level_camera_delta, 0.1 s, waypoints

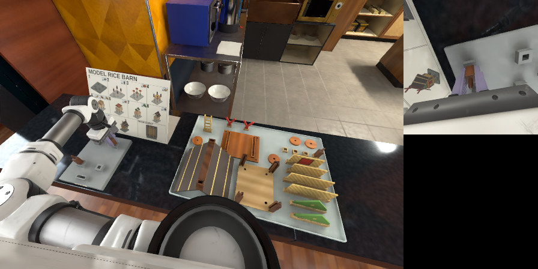R -412 594 421, -1 100 0, -22 0 -98, 17. Base. Head 8 52. Camera 649, 0 79 61, 100 0 0

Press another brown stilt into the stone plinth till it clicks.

R500514500500501498483 B500500500 E498500
